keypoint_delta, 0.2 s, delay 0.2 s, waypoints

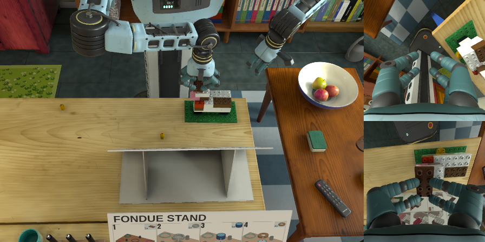R 83 842 707, -1 100 0, 100 1 -5, 14, tips 19 -15 108, 19 16 109, -19 15 109, -19 -15 109. L 296 855 818, -15 98 15, -68 0 -73, 21, tips 19 19 130, 19 -18 130, -19 -18 130, -19 18 130. Base. Camera 1001, 3 83 56, 100 -4 0

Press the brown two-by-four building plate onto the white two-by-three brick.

R526517505518501497489500501t500504497i500494496m500493496r500506496 L499500500496499495504500502t500502501i500497501m500497501r500503501 B500500500
